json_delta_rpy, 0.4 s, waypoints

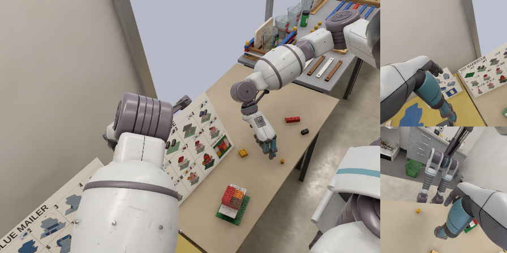R 411 -135 124, -7 -1 -100, -87 48 6, 48, tips 22 11 153, 22 105 155, 9 54 92. L 520 328 505, 0 0 -100, -100 0 0, 119, tips 22 14 152, 30 -130 154, 6 -130 154. Base. Camera 110 517 1052, 50 -46 -74, -76 -64 -12

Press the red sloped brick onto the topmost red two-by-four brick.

{"right": {"position": {"x": 7.9, "y": -125.5, "z": -1.6}, "rotation": {"roll": -2.6, "pitch": 0.6, "yaw": 28.9}, "grip": 0.42, "thumb": {"thumb_x": 0.0, "thumb_y": -1.0, "thumb_z": 0.0}, "index": {"index_x": 0.0, "index_y": 2.0, "index_z": 0.0}, "middle": {"middle_x": -0.8, "middle_y": 0.0, "middle_z": 0.5}}, "left": {"position": {"x": -0.1, "y": -0.2, "z": 0.5}}, "base": {"forward": -0.1, "left": -0.1, "turn_left": 0.0}}
